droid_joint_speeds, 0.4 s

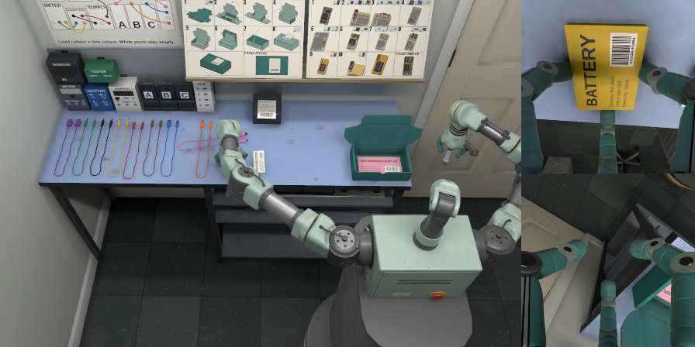R joints 86 41 -73 99 138 -137 17, 510 -241 925, 0 -7 -100, -2 100 -7, 52, tips 0 -34 147, 29 17 147, -29 17 147. L joints 94 57 -113 52 -103 90 -89, 532 574 814, 1 0 -100, 57 -82 0, 64, tips 0 42 146, 39 -24 146, -28 -17 145. Torso joints 284. Base. Camera -610 436 2421, 57 1 -82, 0 -100 -1

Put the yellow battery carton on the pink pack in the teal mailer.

[0.00, 0.00, 0.00, 0.01, 0.00, 0.00, 0.00, 0.63, 0.000, 0.000, 0.000, 0.000, 0.000, 0.000, 0.000, 0.000, 0.000, 0.24, 0.03, -0.07, 0.07, -0.10, 0.22, -0.05, 0.66, 0.000, 0.000, 0.000, 0.002, 0.006, 0.000, 0.000, 0.000, 0.000, 0.000, 0.000, 0.000, 0.000]
